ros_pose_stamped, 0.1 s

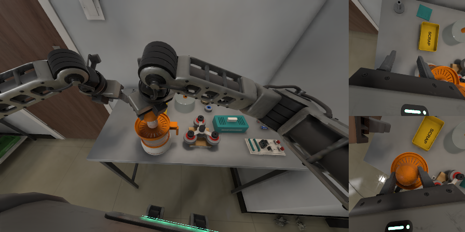R 369 135 1027, 28 31 -91, 74 -67 0, 57. L 434 288 1008, 50 2 -87, 4 -100 0, 57. Base. Head 9 49. Camera 117 12 1316, 65 10 -75, 16 -99 0
right_pose: {position: {x: 0.3691, y: 0.1352, z: 1.0270}, orientation: {x: -0.892, y: -0.397, z: -0.197, w: 0.088}}
right_gripper: {position: 0.0566}
left_pose: {position: {x: 0.4341, y: 0.2884, z: 1.0076}, orientation: {x: -0.966, y: -0.017, z: -0.258, w: 0.005}}
left_gripper: {position: 0.0568}
base: {forward: 0.0000, left: 0.0000, turn_left: 0.000}
head: {pan: 0.157, tilt: 0.855}

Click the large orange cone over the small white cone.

right_pose: {position: {x: 0.3702, y: 0.1353, z: 1.0221}, orientation: {x: -0.893, y: -0.397, z: -0.193, w: 0.089}}
right_gripper: {position: 0.0441}
left_pose: {position: {x: 0.4339, y: 0.2885, z: 1.0076}, orientation: {x: -0.966, y: -0.017, z: -0.258, w: 0.005}}
